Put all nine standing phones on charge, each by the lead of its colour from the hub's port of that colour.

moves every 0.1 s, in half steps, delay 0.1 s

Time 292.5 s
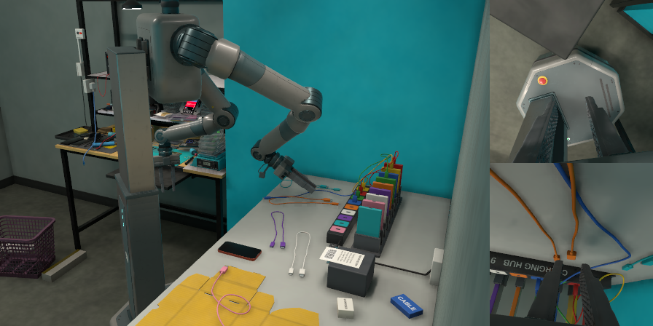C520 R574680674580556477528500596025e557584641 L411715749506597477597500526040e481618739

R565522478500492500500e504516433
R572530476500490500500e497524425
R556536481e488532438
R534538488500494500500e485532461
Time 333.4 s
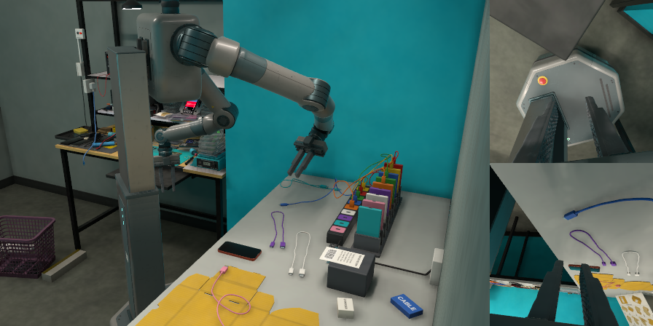C520 R550663666447559439576500435024e562576640 L411715749506597477597500526040e481618739

R496582501
R498548501
R498522501
hold
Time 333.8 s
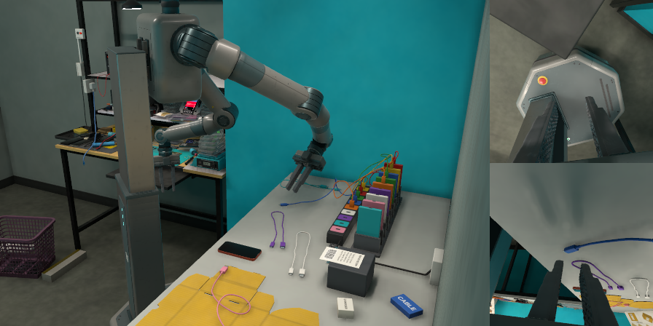C520 R549678667447562443573500432024e556584644 L411715749506597477597500526040e481618739

hold
hold
R499498498
hold
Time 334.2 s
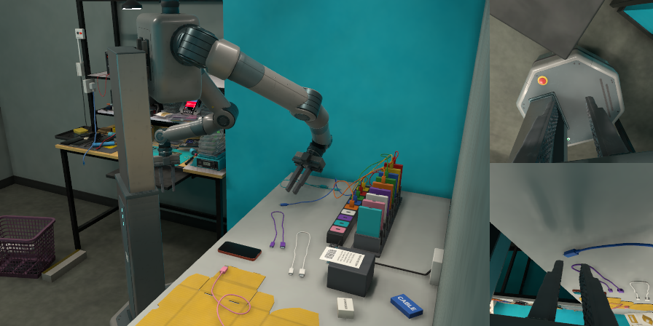C520 R549679667447563443573500432024e556585644 L411715749506597477597500526040e481618739

hold
R497498497
hold
hold
R499498498
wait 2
R488502489500524500500
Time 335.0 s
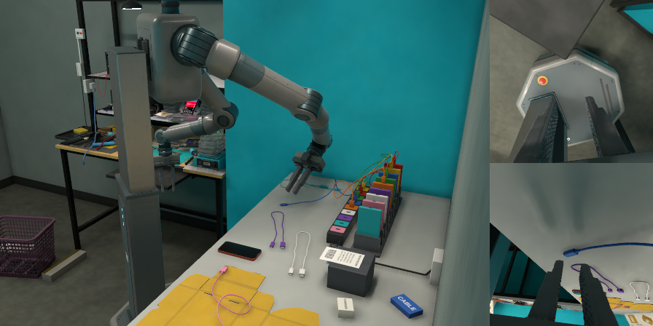C520 R549679666447563443573500432024e556584644 L411715749506597477597500526040e481618739

R478504480500548500500
R470508470500570500500
R468510470502582500500e513508369
R468520470502582500500e503510367
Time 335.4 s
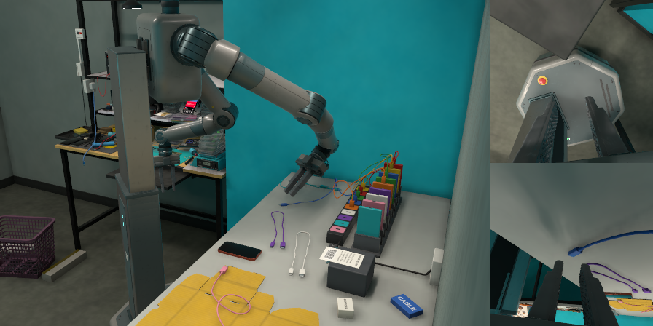C520 R545680663434563459552500415024e558586634 L411715749506597477597500526040e481618739

R475528476500574500500
R481538485500552500500
R491542494
R494532501
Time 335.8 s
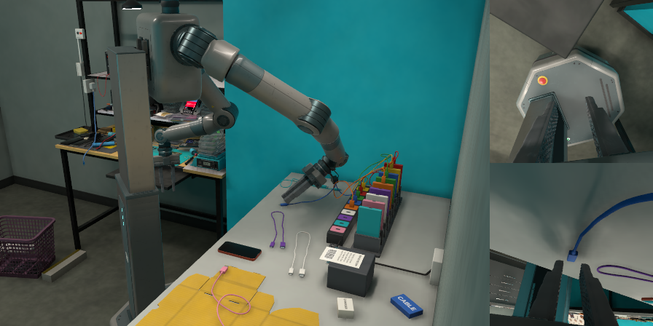C520 R542686659423563487516500401024e558588614 L411715749506597478597500526040e481618739

hold
hold
hold
hold
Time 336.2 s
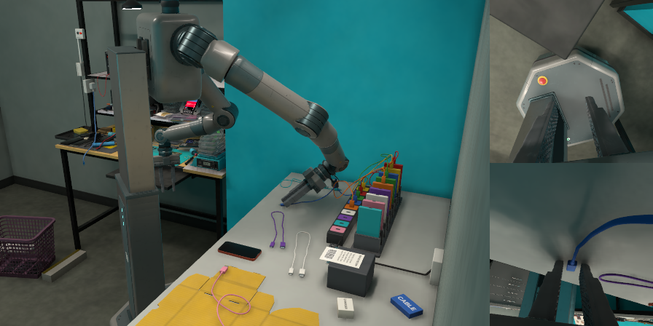C520 R541689660423563489514500401024e556591614 L411715749506597477597500526040e481618739

R498500500500500500476
hold
hold
hold
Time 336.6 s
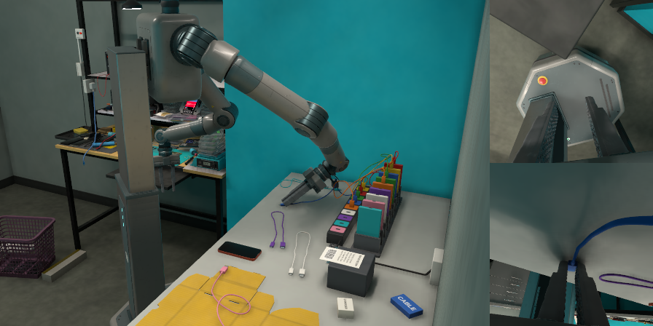C520 R542689660423562490513500401012e556591614 L411715749506597477597500526040e481618739

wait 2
R499478498
R500452498500498498500
R511414498502494490500
R523390499505486481500e543410449
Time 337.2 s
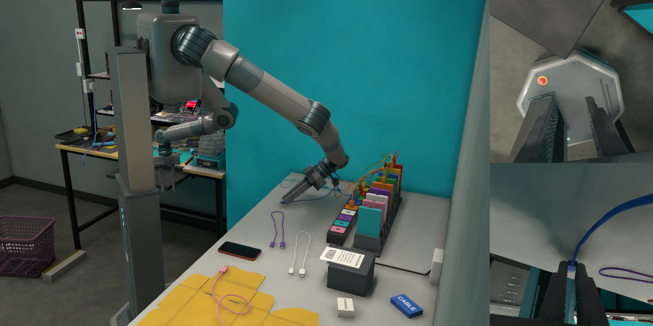C520 R542685660423563489514500401012e557589612 L411715749506597477597500526040e481618739

R548376497509474463500
R569376496512464449500
R587382498519458439500
R594388502524454434500
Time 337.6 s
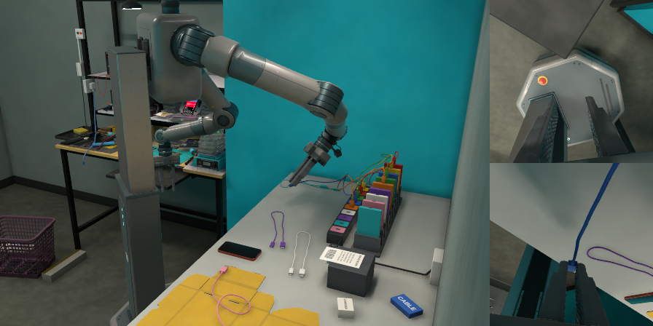C520 R551665659442580483529500404012e565571602 L411715749506597477597500526040e481618739

R599394505530452433500
R601396510536450437500e504404431
R606394513539448441500e494414422
R609392518542446444500e483430416
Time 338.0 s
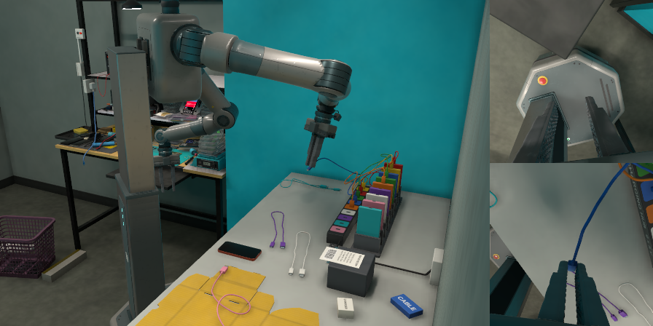C520 R568647660481598489555501417012e568553591 L411715749506597477597500526040e481618739

R619400520545446451500e475446414
R624418522548446456500
R626458514554454455500
R623496501560462455500
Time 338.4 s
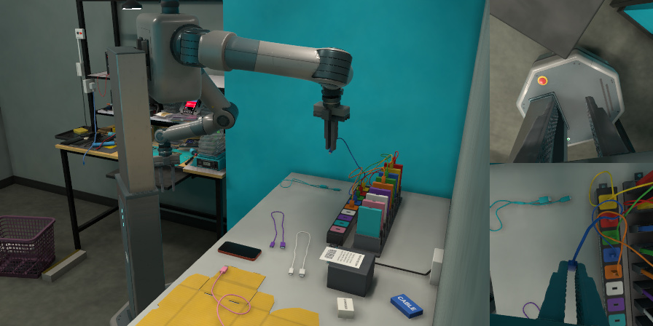C520 R588632663509599514579501438012e564542576 L411715749506597477597500526040e481618739

R621530486564470458500
R620548471560476463500
R626554454546484472500
R631556441
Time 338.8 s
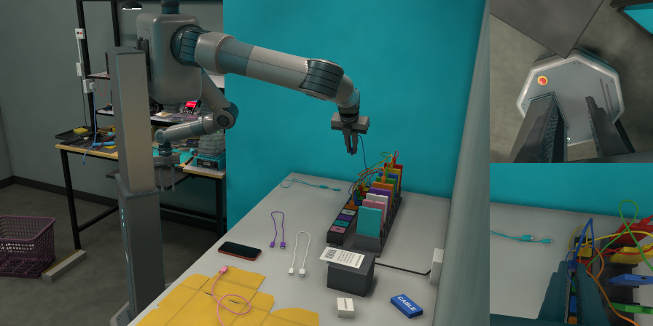C520 R609636661524584549589501455012e555548560 L411715749506597478597500526040e481618739

R632544439
R623530441503502497500
R600518452e514530536
R573510462e513520532
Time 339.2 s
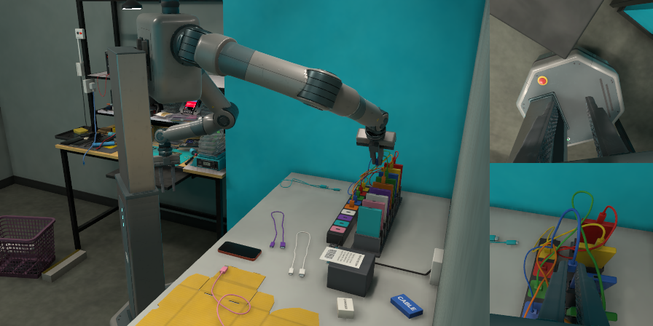C520 R631643651527579556590500457012e554555561 L411715749506597477597500526040e481618739

R541504477
R519500490
hold
hold
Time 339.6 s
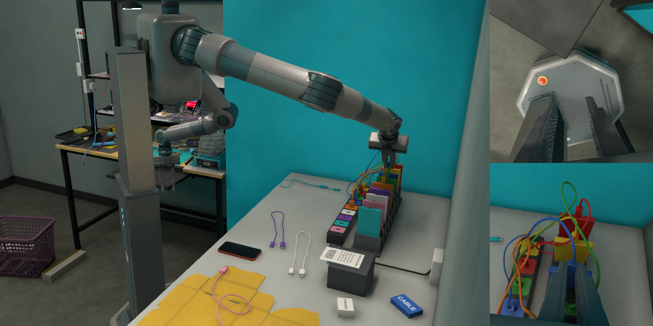C520 R638644647527578556590500456012e555558565 L411715749506597477597500526040e481618739

hold
hold
hold
hold
hold
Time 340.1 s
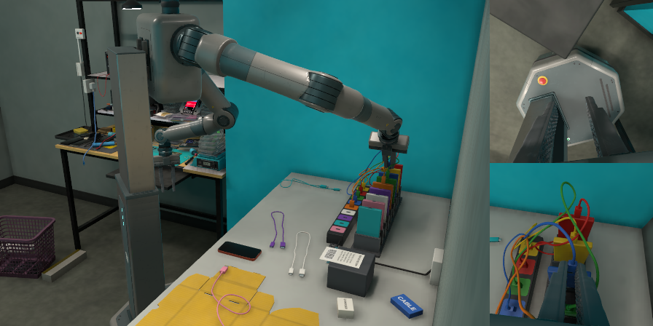C520 R639644647527578556590500456012e556558565 L411715749506597477597500526040e481618739

hold
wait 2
R497496503
hold
hold
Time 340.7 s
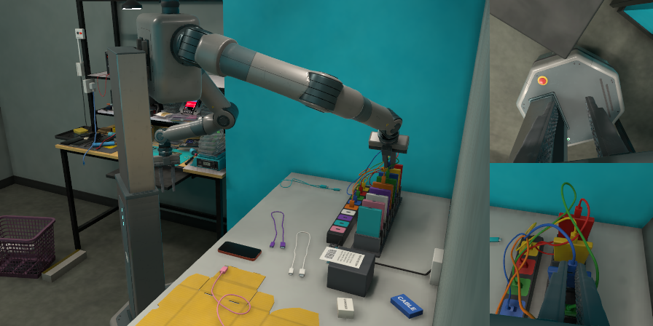C520 R639644648527578556590500456012e556558565 L411715749506597477597500526040e481618739

hold
hold
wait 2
R496498499
R496504499
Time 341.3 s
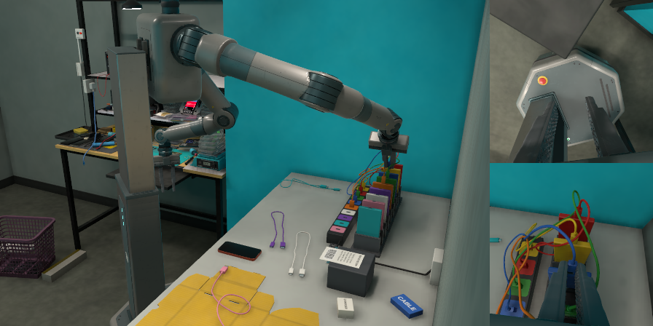C520 R639644648527578556590500456012e556558565 L411715749506597477597500526040e481618739

R496510499
R496512501
R498514501
R498516501
